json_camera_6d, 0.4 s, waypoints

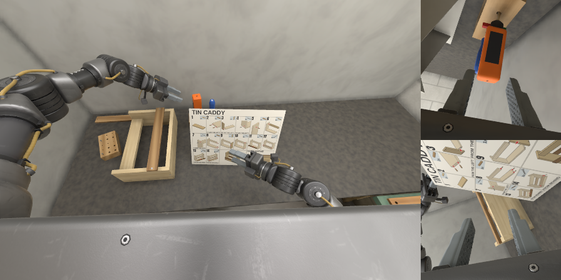R 95 66 630, -74 -32 59, 26 68 69, 44. L -152 -210 736, 73 18 66, -27 -82 51, 42. Base. Camera 764, 0 -53 -85
{"right": {"position": [0.095, 0.066, 0.630], "rotation": [0.619, -0.666, 0.417, 0.264, 0.676, 0.688], "gripper": 0.044}, "left": {"position": [-0.152, -0.210, 0.736], "rotation": [-0.628, 0.551, 0.550, -0.266, -0.816, 0.513], "gripper": 0.042}, "base": [0.000, 0.000, 0.000]}

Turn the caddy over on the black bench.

{"right": {"position": [0.092, 0.066, 0.630], "rotation": [0.619, -0.667, 0.416, 0.266, 0.676, 0.688], "gripper": 0.044}, "left": {"position": [-0.156, -0.209, 0.736], "rotation": [-0.626, 0.552, 0.551, -0.267, -0.816, 0.513], "gripper": 0.042}, "base": [0.000, 0.000, 0.171]}
